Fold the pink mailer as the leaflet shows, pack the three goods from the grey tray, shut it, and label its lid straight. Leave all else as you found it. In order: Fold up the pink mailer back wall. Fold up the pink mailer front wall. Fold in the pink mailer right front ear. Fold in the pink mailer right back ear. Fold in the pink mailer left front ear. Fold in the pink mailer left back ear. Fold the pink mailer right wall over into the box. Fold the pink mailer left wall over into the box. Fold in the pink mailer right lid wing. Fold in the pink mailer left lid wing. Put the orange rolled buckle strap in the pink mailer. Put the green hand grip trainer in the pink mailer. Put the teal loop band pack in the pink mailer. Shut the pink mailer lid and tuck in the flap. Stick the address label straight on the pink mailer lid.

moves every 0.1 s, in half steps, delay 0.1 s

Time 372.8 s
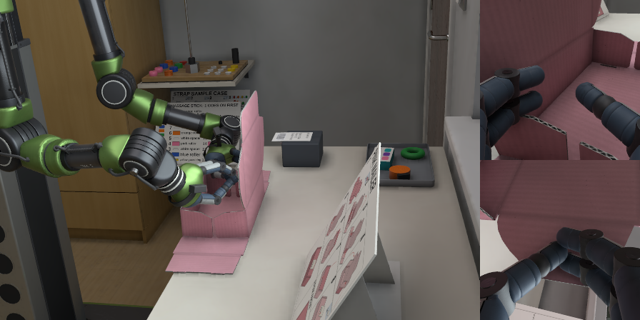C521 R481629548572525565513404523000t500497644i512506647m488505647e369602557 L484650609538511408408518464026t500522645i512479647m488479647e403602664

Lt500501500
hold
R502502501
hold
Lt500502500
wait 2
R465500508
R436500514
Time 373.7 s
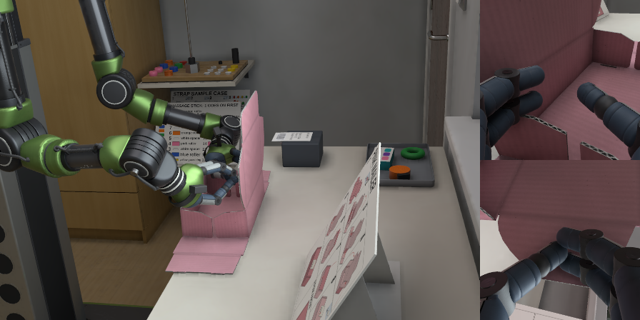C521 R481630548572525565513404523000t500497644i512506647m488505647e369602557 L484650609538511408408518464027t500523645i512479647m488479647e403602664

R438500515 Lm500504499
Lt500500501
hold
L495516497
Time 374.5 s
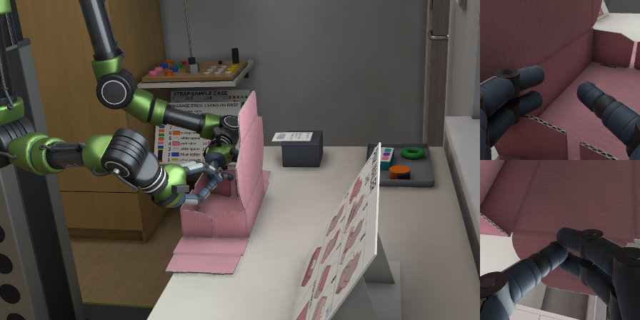C521 R471630549571525566513404523000t500496645i512507647m488507647e361601562 L484650609538511408408518464026t500523646i512479647m488479647e403602664

R400542470503480499500t500446501i500550500m500551500 Lt500500499
R393544469503478499500t500455499i500542499
R399550463503476499500t500470496i500526496m500526496
R410558455502476501500m500512497 Lm500505499
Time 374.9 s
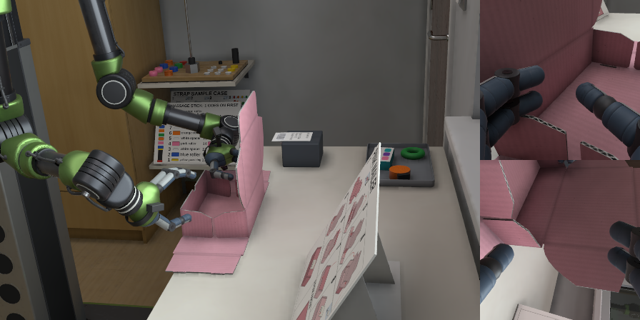C521 R452638544562524575510403523093t500444647i512555648m488554648e359601568 L484650609538511408408518464026t500522645i512479647m488479647e403602664

R425570445500474500500i500505499
R440580440500474500500t500498500
R460586445500476500500i500501500
R478584457502482501500m500501500
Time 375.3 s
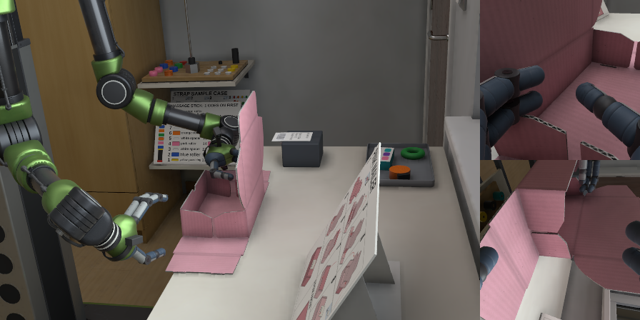C521 R441649535552523583506403523103t500439645i512560647m488559646e365602564 L484650609538511408408518464026t500522645i512479647m488479647e403602664

R508566479500488500500
R529542494 Lt500501501
R538518501
R536502502
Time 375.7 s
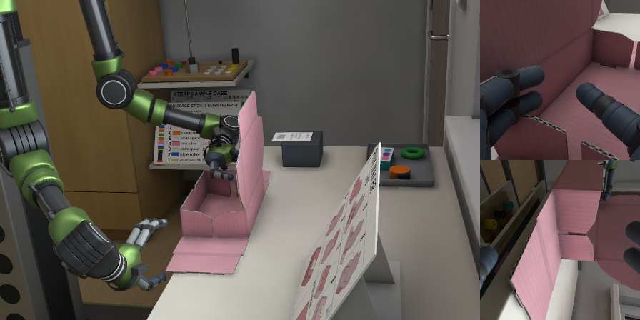C521 R442660532545522586504403523104t500439646i512560647m488560646e371602555 L484650609538511408408518464026t500522646i512479647m488479647e403602664

R524496502 Lt500501500
R511496502499500502500
hold
hold
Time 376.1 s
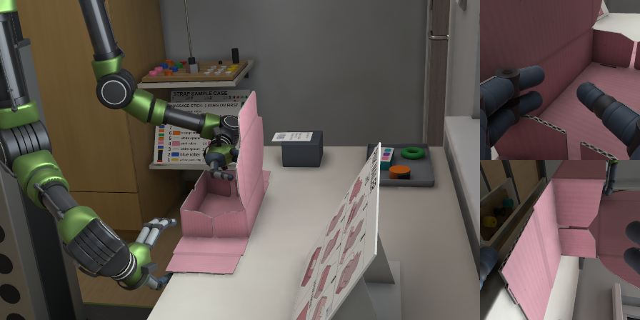C521 R446660532545523586505403524104t500439646i512560647m488560646e373602553 L484650609538511408408518464026t500523646i512479647m488479647e403602664

hold
R501478503
R505454507499498502500
R519434511504494500500
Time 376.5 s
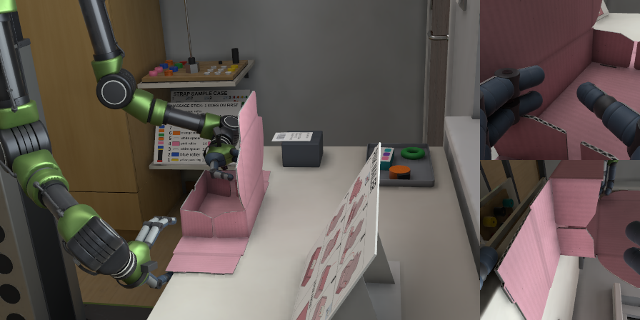C521 R446658532545523586505403524104t500439646i512560647m488560646e373602553 L484650609538511408408518465026t500523646i512479647m488479647e403602664

R539430513512492500500
R559430518520490498500
R568432523525490496500 Lt500500499
R559438534531490495500
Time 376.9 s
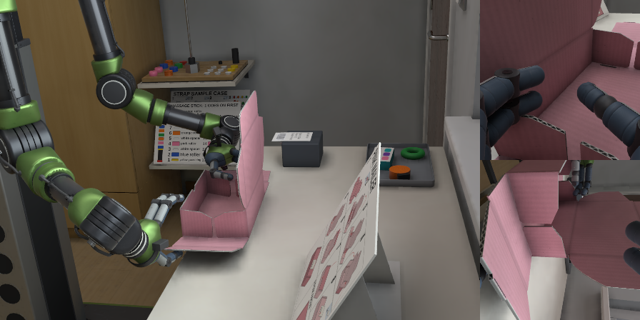C521 R453645534541517590504401517105t500438645i512560647m488560646e374602552 L484650609538511408408518465027t500523646i512479647m488478647e403602664

R541448545534490494500t500502500
R524462551537494491500
R515476555540498491500t500502500
R510492554539500492500 Lt500500501
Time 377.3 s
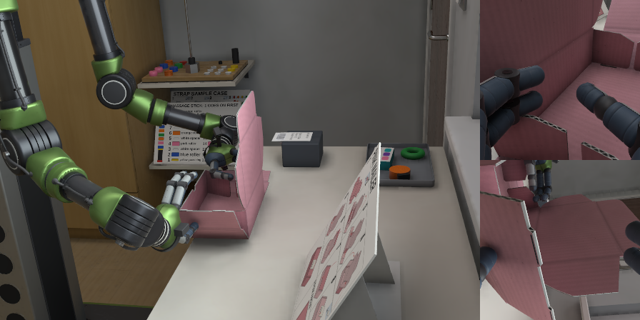C521 R460636542537496593499400496104t500439645i512560647m488560646e379601548 L484650609538511408408518464026t500522645i512479647m488479647e403602664

R508510553536500493500
R509530549 Lm500506499
R508544542 Lt500501500
R505540528t500493499
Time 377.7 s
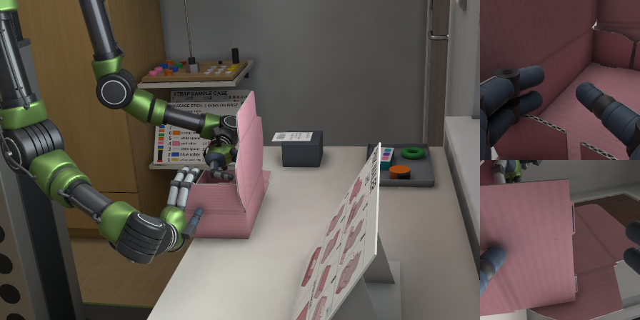C521 R462637551536477590495403477094t500449646i512560647m488560646e380601548 L484650609538511408408518464026t500522646i512479647m488479647e403602664

Rt500485499
Rt500488498
R501502503t500491499
Rt500493499
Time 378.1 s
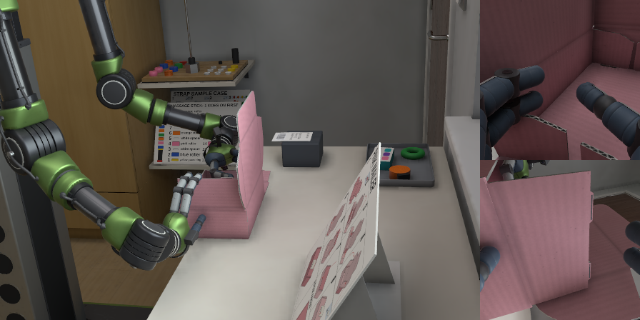C521 R462642553536477590495403477103t500440646i512560647m488560646e381601548 L484650609538511408408519464026t500522645i512479647m488479647e403602664

R502504504t500502500i500496500m500495500 Lm500505498
R502516508495500501500t500504500i500495500
R503530511492500502500t500505500i500495500m500494500
R503532511t500505500i500495500m500494500
